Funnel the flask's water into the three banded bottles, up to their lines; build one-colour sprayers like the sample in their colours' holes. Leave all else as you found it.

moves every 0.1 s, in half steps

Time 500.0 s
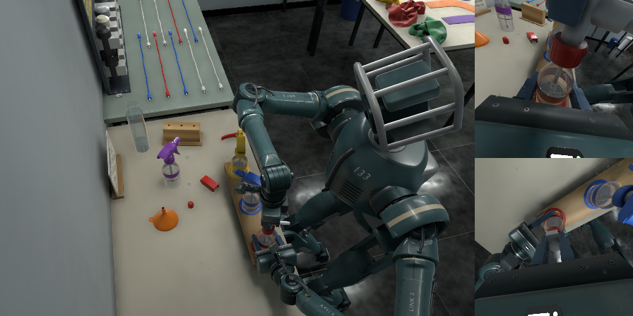C551 R537729372500600500512500599019e521679446 L536754376475537590596500527056e602709280

R502502506498606501500
R503502505499606503500e507474507
R502502503501606502500
R504502502500606500500
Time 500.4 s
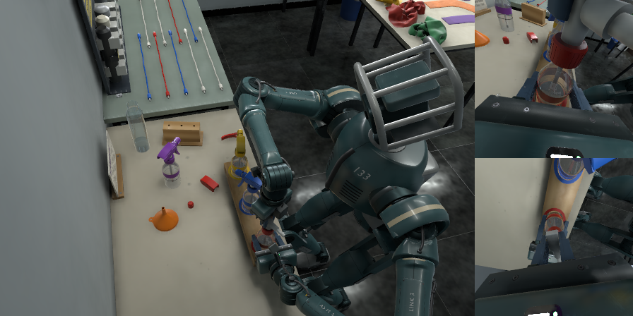C551 R537730374500600500579500562019e522675447 L536754376475537590596500527056e602709280

R504500502500606500500
R506500501501606502500
R504500499501606502500e513470498
R503500498498610501500
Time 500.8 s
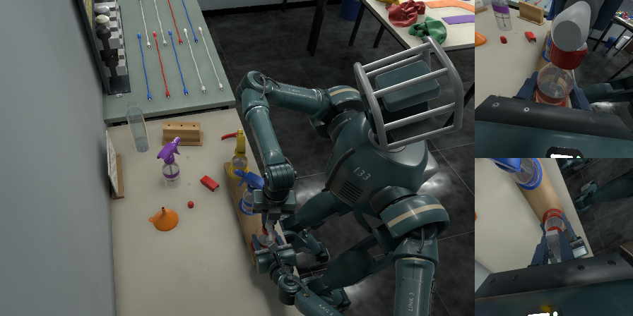C551 R539730374500600501600500491020e524670448 L537754376477538590597499525057e601709280

R503500498498612501500
R501500497500614500500
R502500496500614500500
R499500496500614500500e520466494
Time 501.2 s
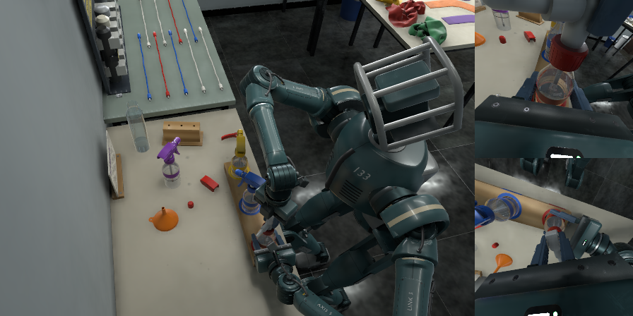C551 R540730373501600500572500431020e527664447 L537754377478538590597499524058e600709280

R499500496500614500500
R498500494500612500500
R497500492498614501500
R496500491498614501500
